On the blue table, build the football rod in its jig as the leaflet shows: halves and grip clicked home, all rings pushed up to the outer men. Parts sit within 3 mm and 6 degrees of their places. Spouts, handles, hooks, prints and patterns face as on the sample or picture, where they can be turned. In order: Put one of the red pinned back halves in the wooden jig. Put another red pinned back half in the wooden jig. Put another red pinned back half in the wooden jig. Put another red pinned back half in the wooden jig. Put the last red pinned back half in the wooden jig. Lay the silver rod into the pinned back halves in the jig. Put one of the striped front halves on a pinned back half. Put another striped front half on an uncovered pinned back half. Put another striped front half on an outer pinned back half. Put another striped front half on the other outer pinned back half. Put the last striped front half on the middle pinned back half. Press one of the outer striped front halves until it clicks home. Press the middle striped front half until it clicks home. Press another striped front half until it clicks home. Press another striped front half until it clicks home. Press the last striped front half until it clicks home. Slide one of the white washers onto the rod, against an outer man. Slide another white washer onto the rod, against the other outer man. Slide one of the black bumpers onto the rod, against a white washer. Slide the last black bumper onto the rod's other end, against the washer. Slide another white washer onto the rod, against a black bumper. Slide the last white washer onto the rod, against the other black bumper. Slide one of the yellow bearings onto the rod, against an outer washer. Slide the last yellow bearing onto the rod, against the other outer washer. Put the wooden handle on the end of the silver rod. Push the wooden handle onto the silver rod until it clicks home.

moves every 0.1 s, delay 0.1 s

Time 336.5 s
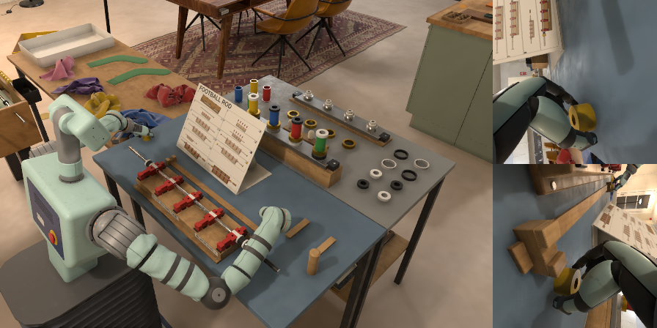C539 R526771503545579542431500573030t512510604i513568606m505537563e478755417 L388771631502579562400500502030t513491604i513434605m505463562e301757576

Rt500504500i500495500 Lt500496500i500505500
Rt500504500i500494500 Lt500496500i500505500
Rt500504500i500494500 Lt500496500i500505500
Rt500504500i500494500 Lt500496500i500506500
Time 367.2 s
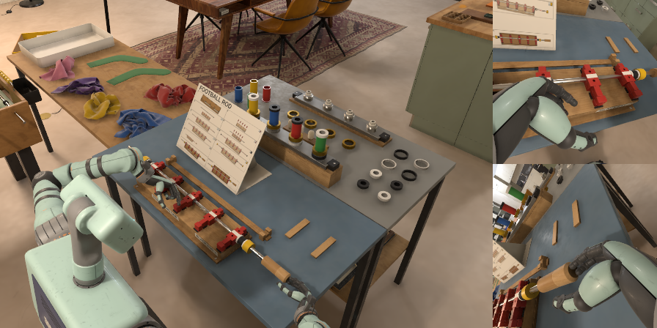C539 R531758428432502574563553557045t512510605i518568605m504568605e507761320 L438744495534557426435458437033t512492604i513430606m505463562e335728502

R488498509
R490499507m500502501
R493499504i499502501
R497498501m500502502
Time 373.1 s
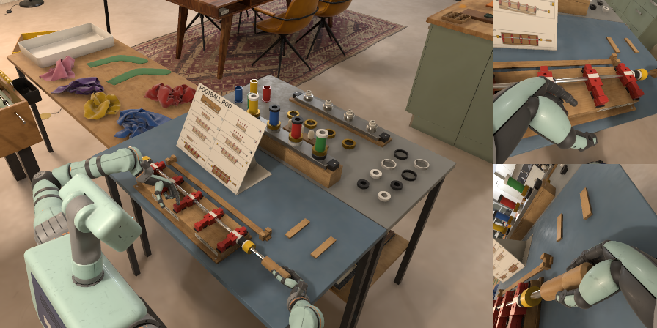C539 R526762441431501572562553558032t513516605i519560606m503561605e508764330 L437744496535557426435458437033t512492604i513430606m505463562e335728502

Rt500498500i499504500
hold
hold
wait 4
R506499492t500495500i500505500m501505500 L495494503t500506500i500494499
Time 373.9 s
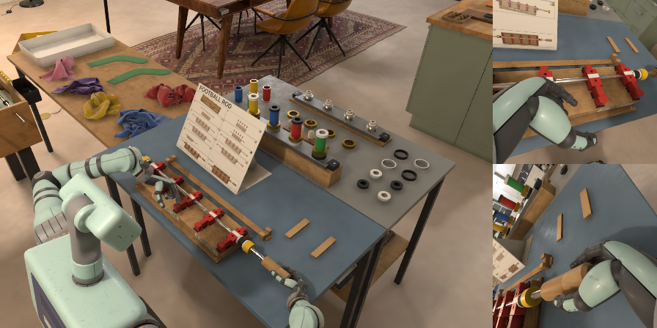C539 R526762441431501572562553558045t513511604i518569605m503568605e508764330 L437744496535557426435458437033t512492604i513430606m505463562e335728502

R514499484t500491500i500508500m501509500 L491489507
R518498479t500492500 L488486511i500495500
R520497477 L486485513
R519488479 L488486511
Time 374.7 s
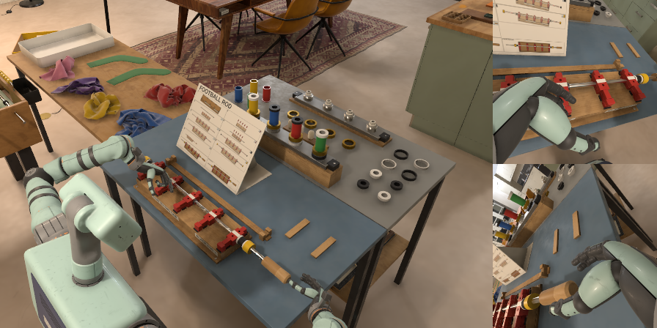C539 R539751427431502572562553558062t513502604i518576605m504577605e511757323 L430736503535557426435458437042t512497604i513423606m505463562e331723501

R501477498
R499486499
hold
hold
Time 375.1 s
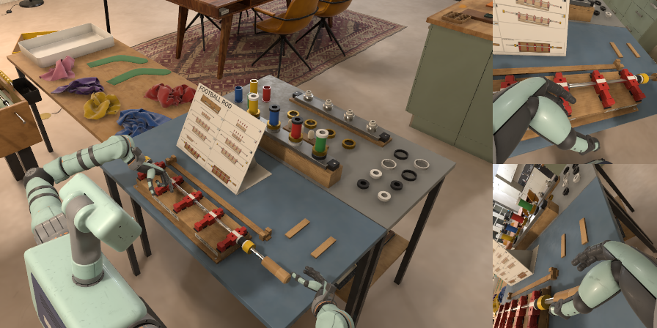C539 R540743426431502572562553558062t513502604i518576605m504577605e514751322 L430736503535557426435458437042t512497604i513423606m505463562e331723501

hold
hold
hold
hold
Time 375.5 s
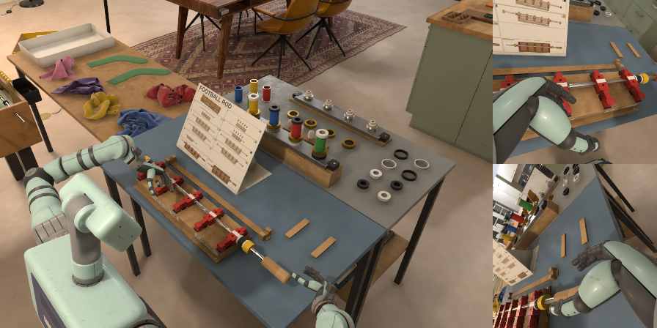C539 R540743426431501572562553558062t513502604i518576605m504577605e514751322 L430736503535557426435458437042t512497604i513423606m505463562e331723501

hold
hold
hold
hold
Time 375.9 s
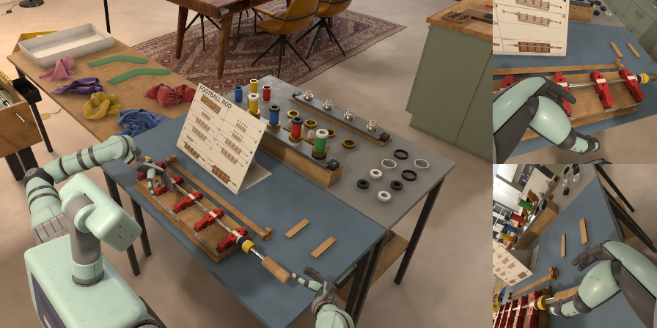C539 R540743426431501572562553558062t513502604i518576605m504577605e514751322 L430736503535557426435458437042t512497604i513423606m505463562e331723501

done
